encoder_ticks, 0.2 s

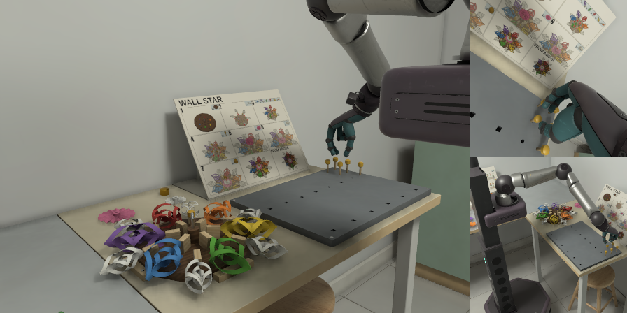R joints 15 84 -54 74 -65 -60 75, 549 -372 74, 0 0 -100, 100 -1 0, 24, tips 15 28 124, 24 67 126, 7 66 126, -10 40 66, -21 40 59. Torso joints 836. Base. Camera -92 581 339, 74 -62 -24, -65 -76 -3
2224,3006,1435,2891,1314,1363,2897,24,15,28,124,24,67,126,7,66,126,-10,40,66,-21,40,59,836,0,0,2048

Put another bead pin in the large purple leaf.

2226,3010,1436,2889,1316,1365,2895,23,15,27,124,24,67,126,6,66,126,-10,40,66,-21,40,59,836,0,0,2048
